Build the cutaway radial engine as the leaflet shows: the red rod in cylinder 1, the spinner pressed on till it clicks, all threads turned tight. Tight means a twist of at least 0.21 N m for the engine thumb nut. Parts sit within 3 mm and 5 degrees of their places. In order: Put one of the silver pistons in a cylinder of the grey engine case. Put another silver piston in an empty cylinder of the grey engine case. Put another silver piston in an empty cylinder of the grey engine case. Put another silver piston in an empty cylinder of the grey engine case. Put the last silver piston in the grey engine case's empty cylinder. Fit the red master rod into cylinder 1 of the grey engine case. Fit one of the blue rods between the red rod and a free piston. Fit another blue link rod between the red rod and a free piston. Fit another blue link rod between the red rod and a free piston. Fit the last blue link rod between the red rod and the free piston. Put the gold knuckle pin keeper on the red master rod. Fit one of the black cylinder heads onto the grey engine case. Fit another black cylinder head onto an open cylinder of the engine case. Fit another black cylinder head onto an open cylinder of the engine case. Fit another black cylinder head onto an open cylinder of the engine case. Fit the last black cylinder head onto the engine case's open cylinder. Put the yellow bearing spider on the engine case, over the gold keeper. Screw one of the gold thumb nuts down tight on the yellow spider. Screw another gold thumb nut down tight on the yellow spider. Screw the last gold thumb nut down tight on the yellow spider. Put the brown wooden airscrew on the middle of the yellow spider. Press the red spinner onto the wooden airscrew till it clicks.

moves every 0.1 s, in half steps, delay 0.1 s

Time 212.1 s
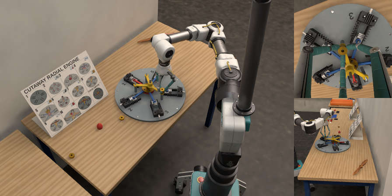C550 R521815531499600499400499494021t500483698i514508699m484509699e592755584

R502510500
R502512498
R502508498500502500500
R502504498500520500500
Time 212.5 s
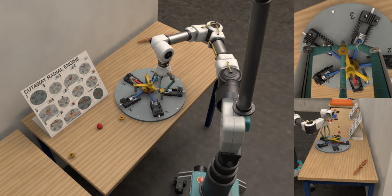C550 R521818531500600500400500494021t500484698i514509699m485509699e591756584

R502500500500544500500
R502500500500582500500
R502500500500618500500
R502500500500642500500m520487491
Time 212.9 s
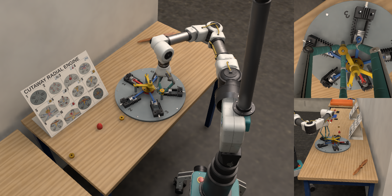C550 R521818531500600500402500520021t500484698i515509699m486510699e591756584

R502500500500654500500
R502500500500658500500
R502500498500660500500e504496500
R502500498500660500500
